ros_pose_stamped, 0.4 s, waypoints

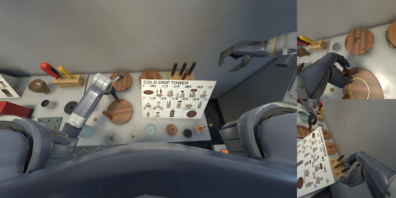R 401 -369 392, 4 3 -100, 77 64 5, 33, tips 15 23 125, 24 71 125, 6 71 125, -10 40 66, -22 39 59. L 416 206 135, -21 -15 -97, -80 -54 26, 30, tips 15 -24 125, 24 -70 125, 7 -69 125, -10 -40 66, -21 -39 59. Base. Head -3 66. Camera 92 -4 767, 41 -2 -91, -5 -100 0
right_pose: {position: {x: 0.4011, y: -0.3688, z: 0.3925}, orientation: {x: 0.425, y: 0.905, z: 0.021, w: 0.011}}
right_gripper: {position: 0.0329}
right_thumb: {thumb_x: 0.0148, thumb_y: 0.0227, thumb_z: 0.1247}
right_index: {index_x: 0.0242, index_y: 0.0706, index_z: 0.1253}
right_middle: {middle_x: 0.0059, middle_y: 0.0705, middle_z: 0.1250}
right_ring: {ring_x: -0.0101, ring_y: 0.0403, ring_z: 0.0660}
right_little: {little_x: -0.0215, little_y: 0.0391, little_z: 0.0591}
left_pose: {position: {x: 0.4157, y: 0.2063, z: 0.1349}, orientation: {x: 0.875, y: -0.466, z: -0.058, w: 0.116}}
left_gripper: {position: 0.0300}
left_thumb: {thumb_x: 0.0152, thumb_y: -0.0245, thumb_z: 0.1246}
left_index: {index_x: 0.0241, index_y: -0.0695, index_z: 0.1251}
left_middle: {middle_x: 0.0066, middle_y: -0.0694, middle_z: 0.1251}
left_ring: {ring_x: -0.0098, ring_y: -0.0403, ring_z: 0.0661}
left_little: {little_x: -0.0211, little_y: -0.0387, little_z: 0.0594}
base: {forward: 0.0000, left: 0.0000, turn_left: 0.000}
head: {pan: -0.051, tilt: 1.150}

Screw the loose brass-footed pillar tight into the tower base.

right_pose: {position: {x: 0.4011, y: -0.3689, z: 0.3924}, orientation: {x: 0.419, y: 0.908, z: 0.022, w: 0.010}}
right_gripper: {position: 0.0334}
right_thumb: {thumb_x: 0.0145, thumb_y: 0.0219, thumb_z: 0.1247}
right_middle: {middle_x: 0.0058, middle_y: 0.0701, middle_z: 0.1251}
right_ring: {ring_x: -0.0102, ring_y: 0.0402, ring_z: 0.0655}
right_little: {little_x: -0.0212, little_y: 0.0390, little_z: 0.0588}
left_pose: {position: {x: 0.4141, y: 0.2053, z: 0.1334}, orientation: {x: 0.914, y: -0.383, z: -0.051, w: 0.121}}
left_gripper: {position: 0.0294}
left_thumb: {thumb_x: 0.0150, thumb_y: -0.0247, thumb_z: 0.1246}
left_middle: {middle_x: 0.0066, middle_y: -0.0690, middle_z: 0.1250}
left_ring: {ring_x: -0.0098, ring_y: -0.0405, ring_z: 0.0658}
left_little: {little_x: -0.0215, little_y: -0.0394, little_z: 0.0586}
base: {forward: -0.0006, left: -0.0005, turn_left: 0.001}
head: {pan: -0.049, tilt: 1.144}
